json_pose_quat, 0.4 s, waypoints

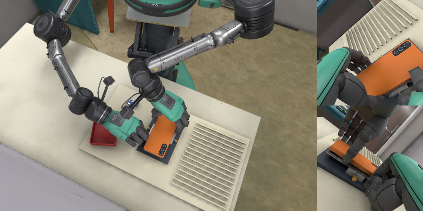R 623 58 27, 14 49 -86, 23 83 51, 0, tips 21 44 81, 17 48 125, 6 44 74, -10 40 67, -23 39 60. L 570 123 47, 0 -4 -100, -26 -96 4, 61, tips 16 -9 125, 21 -85 125, 4 -85 125, -13 -86 122, -27 -80 110. Base. Camera 836 132 720, -43 -6 -90, -18 98 2
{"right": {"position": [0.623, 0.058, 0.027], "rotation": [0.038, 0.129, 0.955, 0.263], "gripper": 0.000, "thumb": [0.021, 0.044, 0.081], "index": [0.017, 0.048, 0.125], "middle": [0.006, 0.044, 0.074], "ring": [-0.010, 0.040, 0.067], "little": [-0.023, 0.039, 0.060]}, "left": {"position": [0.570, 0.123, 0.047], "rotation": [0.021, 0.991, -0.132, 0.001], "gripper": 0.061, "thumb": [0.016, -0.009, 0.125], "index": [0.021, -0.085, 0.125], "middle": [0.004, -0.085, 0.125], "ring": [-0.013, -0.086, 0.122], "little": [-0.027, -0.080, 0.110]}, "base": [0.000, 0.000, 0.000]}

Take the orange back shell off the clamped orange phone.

{"right": {"position": [0.623, 0.059, 0.018], "rotation": [0.035, 0.128, 0.957, 0.259], "index": [0.017, 0.046, 0.124], "little": [-0.022, 0.039, 0.060]}, "left": {"position": [0.571, 0.124, 0.052], "rotation": [0.025, 0.991, -0.128, 0.002], "gripper": 0.047, "thumb": [0.018, -0.050, 0.114], "index": [0.020, -0.061, 0.122], "middle": [0.004, -0.072, 0.123], "ring": [-0.012, -0.081, 0.122]}}
